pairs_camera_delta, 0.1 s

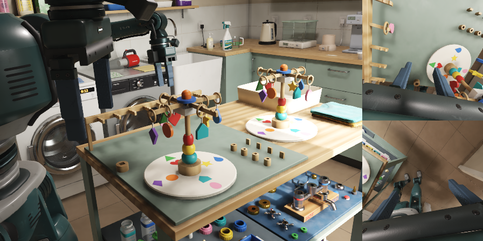R -117 -9 441, 5 94 34, -6 34 -94, 110. L -55 -133 1171, 14 96 23, 62 10 -78, 48. Base. Camera 1372, -5 -94 -34

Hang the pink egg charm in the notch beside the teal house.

R: position x=+0 y=-1 z=+0 | L: position x=-4 y=+1 z=+29 rotation rx=+0.4 ry=-20.7 rz=-6.0 | base forward=+0 left=+0 turn_left=+0.0
